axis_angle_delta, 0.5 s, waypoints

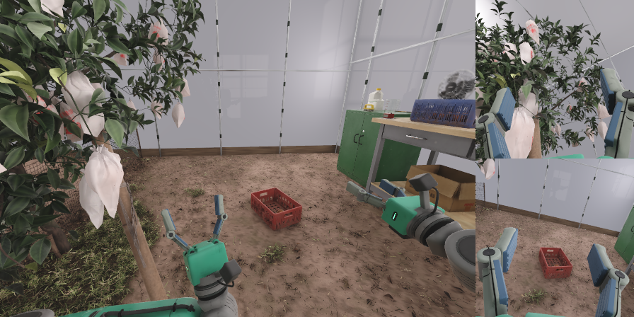R 556 -326 861, 99 14 8, 14 -99 0, 80. L 465 86 865, 44 25 86, 50 -86 0, 93. Base. Head 0 18. Camera 136 -3 1071, 95 0 -31, 0 -100 0

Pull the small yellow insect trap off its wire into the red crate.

right position: 0.0 -0.1 0.0; rotation: 0.92 0.39 0.08 0.1
left position: 0.0 0.0 0.0; rotation: 0.99 -0.09 0.08 0.1
base: -11.3 10.3 9.3
head: 0.1 0.1
